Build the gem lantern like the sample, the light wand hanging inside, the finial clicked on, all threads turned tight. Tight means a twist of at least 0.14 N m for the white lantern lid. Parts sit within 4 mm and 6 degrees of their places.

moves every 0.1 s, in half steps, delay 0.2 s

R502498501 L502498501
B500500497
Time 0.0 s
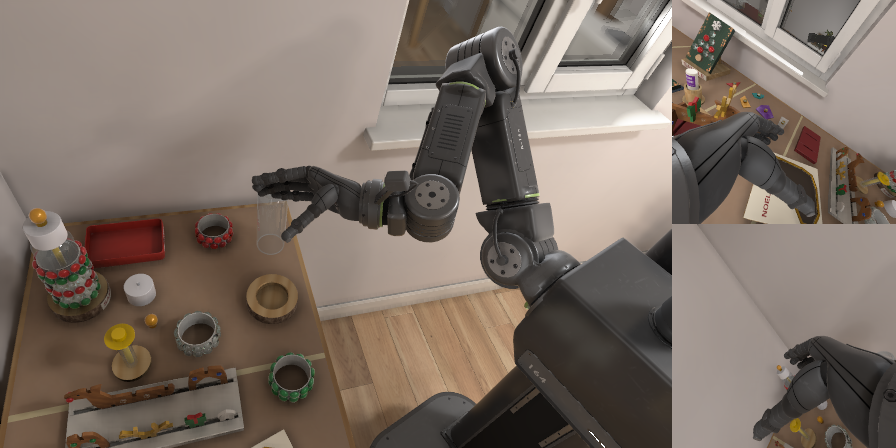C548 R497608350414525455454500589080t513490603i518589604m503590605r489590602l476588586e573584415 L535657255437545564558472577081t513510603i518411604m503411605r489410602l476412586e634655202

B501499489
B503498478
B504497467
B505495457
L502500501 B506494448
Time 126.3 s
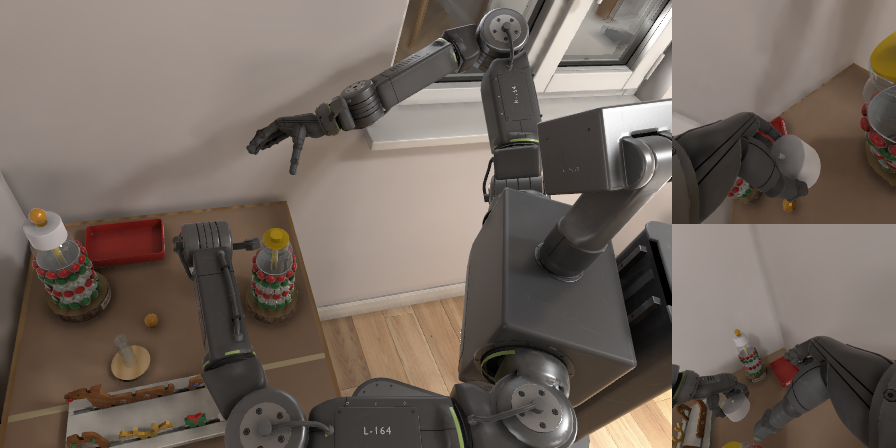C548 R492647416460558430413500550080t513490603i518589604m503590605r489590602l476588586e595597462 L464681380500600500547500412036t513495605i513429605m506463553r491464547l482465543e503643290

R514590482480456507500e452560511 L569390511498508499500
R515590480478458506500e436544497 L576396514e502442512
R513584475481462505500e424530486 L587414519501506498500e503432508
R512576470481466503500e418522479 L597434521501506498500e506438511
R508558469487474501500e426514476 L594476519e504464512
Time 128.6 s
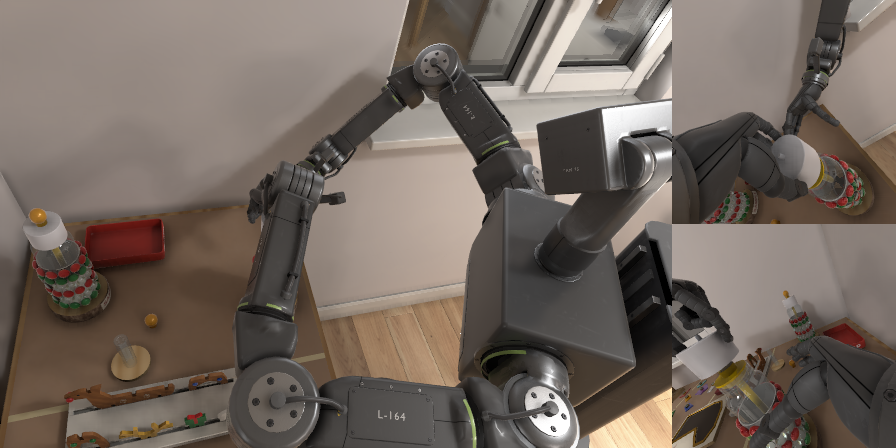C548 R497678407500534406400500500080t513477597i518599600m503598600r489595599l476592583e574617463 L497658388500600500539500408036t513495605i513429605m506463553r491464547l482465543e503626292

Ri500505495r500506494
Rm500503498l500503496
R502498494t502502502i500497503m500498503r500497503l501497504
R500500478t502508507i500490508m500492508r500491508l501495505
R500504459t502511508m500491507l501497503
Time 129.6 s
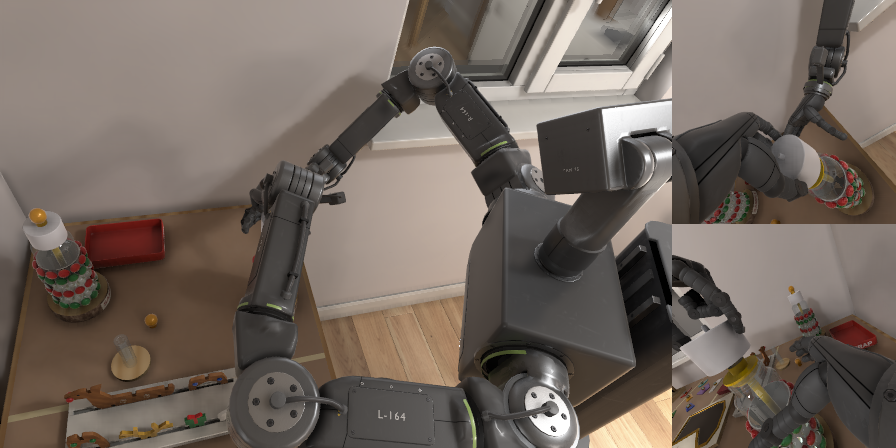C548 R496680399500534406400500500080t513476596i518602596m503604596r489602595l476598577e571618462 L497658388500600500539500408036t513495605i513429605m506463553r491464547l482465543e503626292

R502508453t500503502e463490474
R502506460t500504502e467492476
R502504468i500497501m500498500e475494481
R501502481t499500500i501500500m500499500e484496487
Rt500500501i500501500
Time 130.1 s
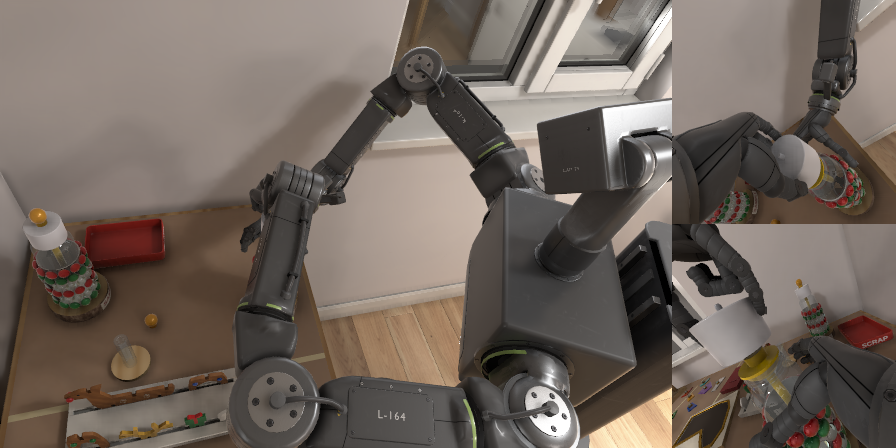C548 R496682388500534406400500500080t513479598i518598599m503599600r489599597l476596579e564616457 L497658388500600500539500408036t513495605i513429605m506463553r491464547l482465543e503626292

Rm500501500 L503498499
Rt500502501i500498501m500498501r500496502l500497503
Rt500508504i500491505m500492505r500491505l500492507
Rt500513505i500486506m500488505r500487505l500490508
Rt500511505i500487505m500489504r500488503l500491506
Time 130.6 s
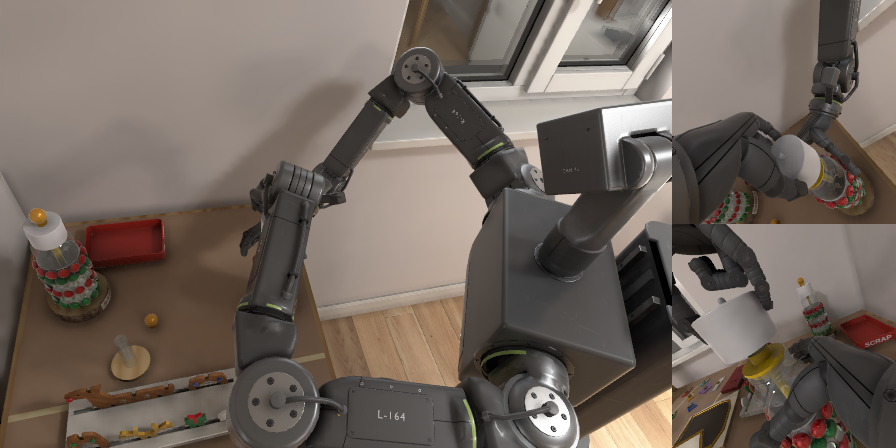C548 R496682387500534406400500500080t513481599i518597600m503597601r490597598l476595581e562616456 L497658388500600500539500408036t513495605i513429605m506463553r491464547l482465543e503626292

Rt500512503i500488502m500489501r500489501l501491505
Rt500509501i500491500m500489500r500488500l501490504
Rt500497499i500489500m500488500r500501500l500498501
Ri500501500m500488500l500501499
Rt500506502i500499500m500501500r500499500l500503499
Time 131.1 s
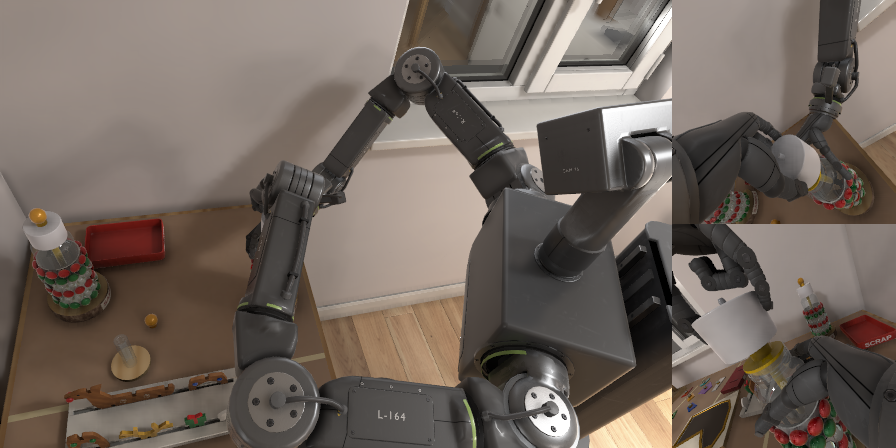C548 R496682387500534406400500500075t513492603i518579605m503580605r490581602l477582589e563616456 L497658388500600500539500408036t513495605i513429605m506463553r491464547l482465543e503626292

Rt501516504i500496501r499499500
Rt501522504i500491501m500503500r500497500l500506497
Ri500492501m500496500r500498500l500503498
Ri499488500m500493500r500496500l500501500
Rt499512501i499486500l500501500
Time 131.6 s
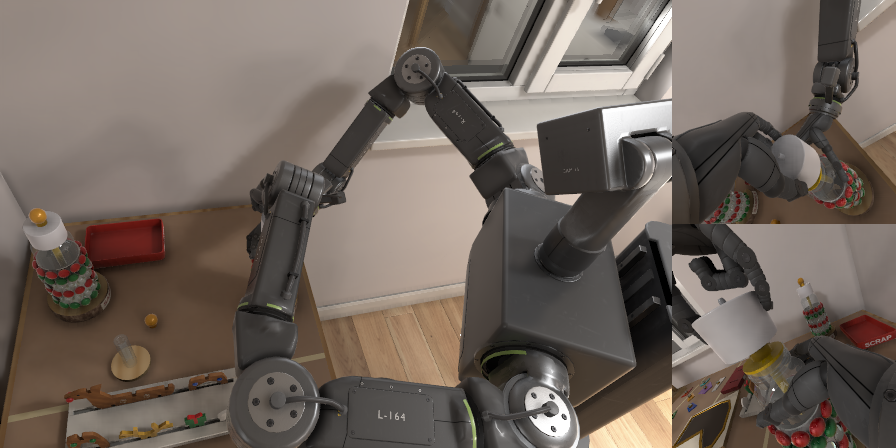C548 R496682387500534406400500500066t513500606i518578606m503579605r490582602l477587586e563616456 L497658388500600500539500408036t513495605i513429605m506463553r491464547l482465543e503626292

Rr499496500l500502499
Rt499513501i500488500l500501500
Rr499497500l500499501
hold
Rr500497500l499500500
Rl500499501 L501500498
L499504497
L497510497
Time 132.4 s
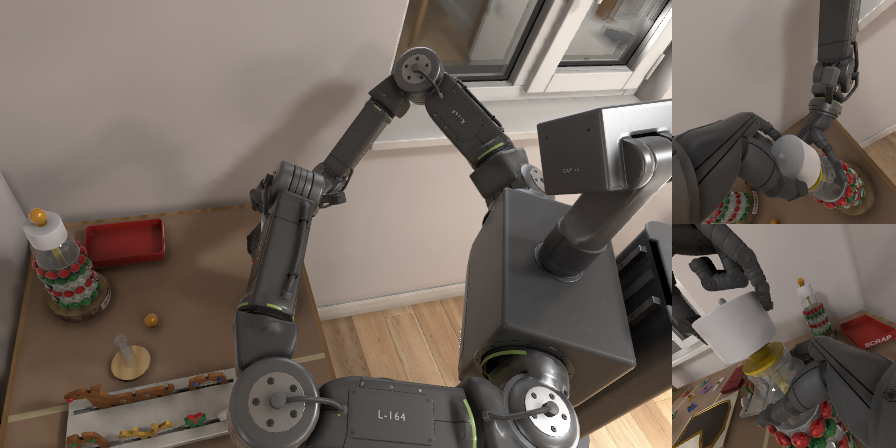C548 R496682387500534406400500500064t512500606i518576606m503577605r490578602l477586587e563616456 L497658388500600500539500408036t513495605i513429605m506463553r491464547l482465543e503626292

L498512495
Rr499497501l500502499 L498512495
L498512495
L497512497
L499512497
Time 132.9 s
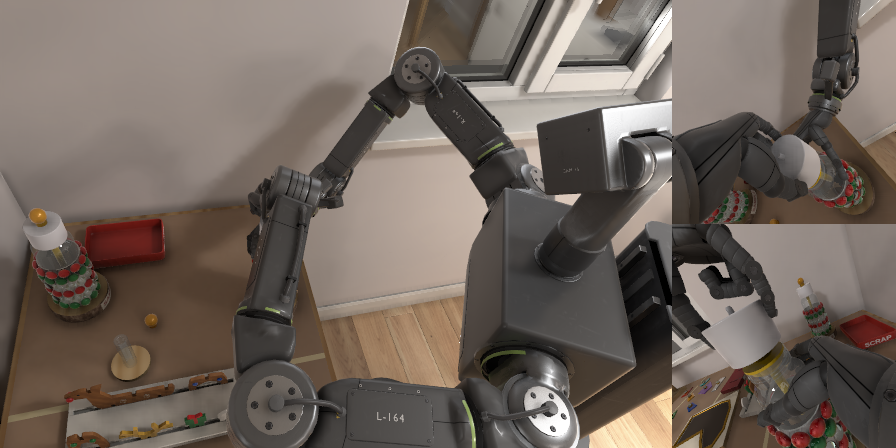C548 R496682387500534406400500500064t512500606i518576606m503577605r490578602l477587586e563616456 L496660388500600500539500408036t513495605i513429605m506463553r491464547l482465543e503627291

L501514498
L502514496
L502514496
L501512498
L503512499
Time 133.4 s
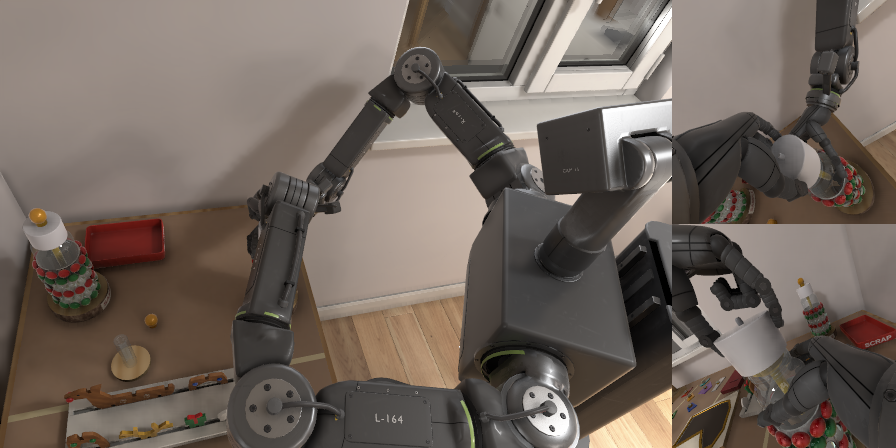C548 R496682387500534406400500500064t512499606i518576606m503577605r490578602l477588586e563616456 L495663388500600500539500408036t513495605i513429605m506463553r491464547l482465543e503629291

L503514499
L503514499
L501512498
L501508498
hold
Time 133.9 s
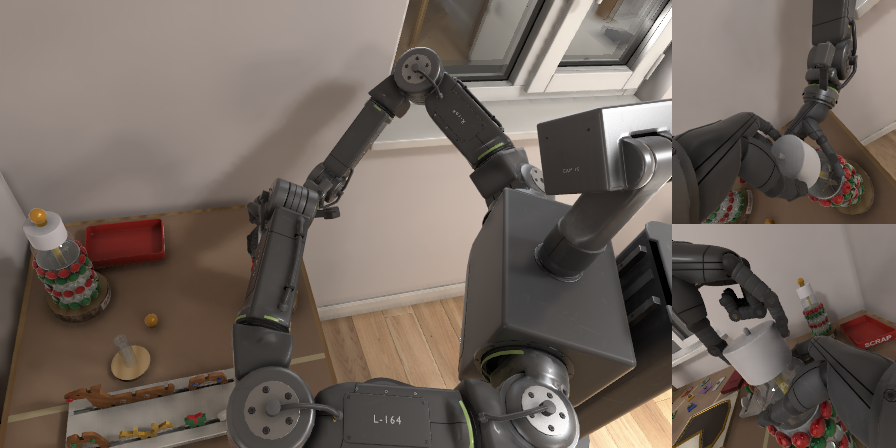C548 R496682387500534406400500500064t512499606i518576606m503577605r490578602l477588586e563616456 L495666388500600500539500408036t513495605i513429605m506463553r491464547l482465543e502631291

hold
L502502496500538500500t501482499i501516499
L502502496500576500500
L499502497500604500500i501517498
Rt501513502r499498500l500499500 L499502497502614501500
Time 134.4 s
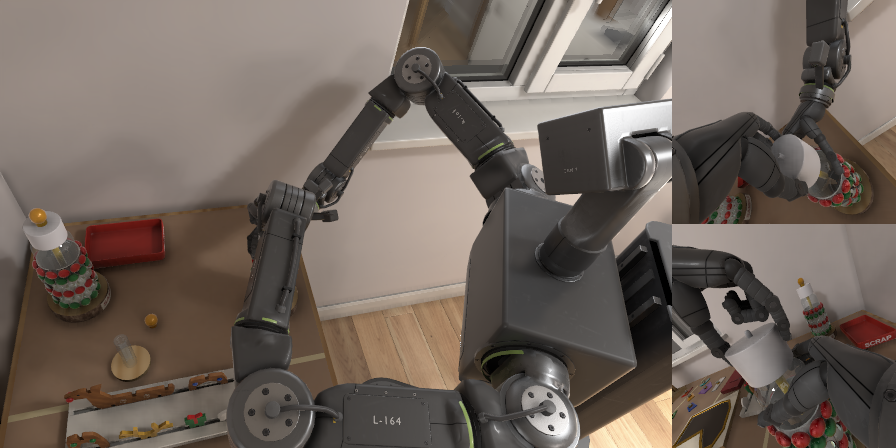C548 R496682387500534406400500500064t512499606i518576606m503577605r490578602l477588586e562616456 L496667388500600500529500404036t514494605i513429605m506463553r491464547l482465543e502632291

L501502498503618499500e499516554
Rl500501500 L503502499503618499500e501488565
Rl499503498e495496496 L503502499501614498500t498483498e507460578
L503502499500610500500t499486499i502516499e514428588
Re500504500 L501500498502582501500t500494500i501506500e513428573
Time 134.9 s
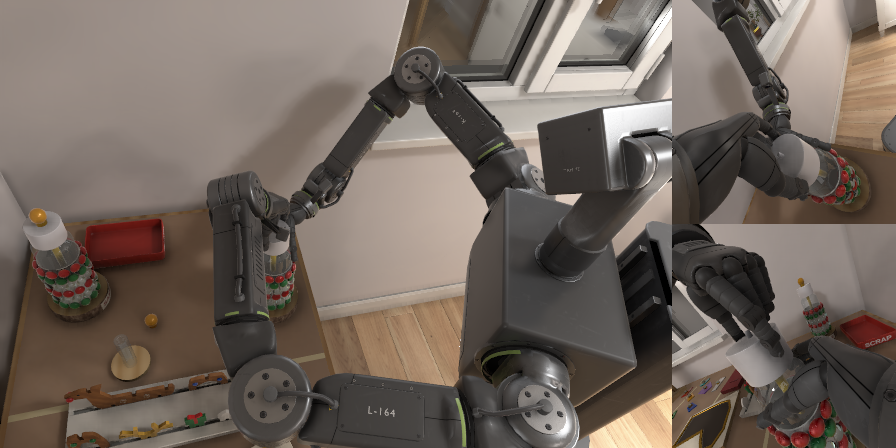C548 R496682387500534406400500500066t512498606i518576605m503577605r490578602l477587586e562616456 L496667387500600500450500413036t515494605i512429605m506463553r491464547l482465543e502636297

L498498499502546501500t501500500i500499500
Lt501501500i500499500
L500500496500502500500t500502500i500499500
L502500496500468500500t500503500i500499500e497488471
L503500497500428500500t500505500i500496500
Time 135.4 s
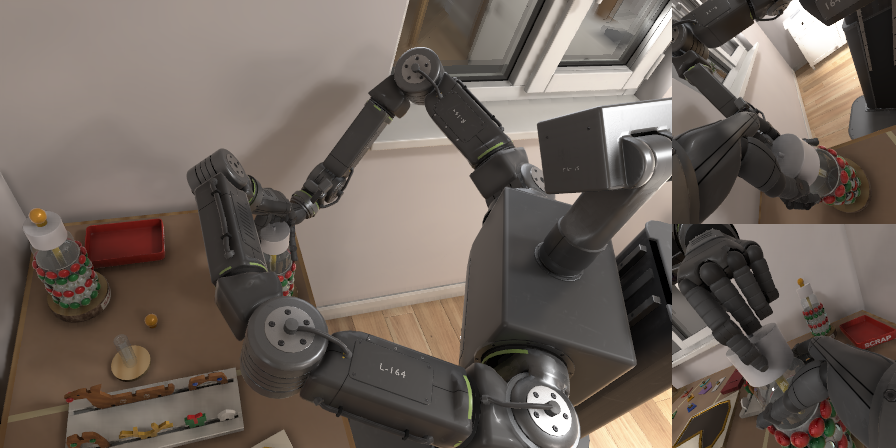C548 R496682387500534406400500500066t513498606i518576605m503577605r490578602l476589584e563616456 L495667388500600500418501443039t515495605i512426605m506463553r491464547l482465543e504625309

L502498496500396500500t499505500i501493500m500501504r500502502l500501503e498454415
L503496497500380500500t498503500i500495500m500501506r500501505
L503496497502376501500m500501506r500501504l500501505e522404442
L504496500503374499500i500500501m500500505
L504498500504376500500m500500504r500500502l501501503e573338523
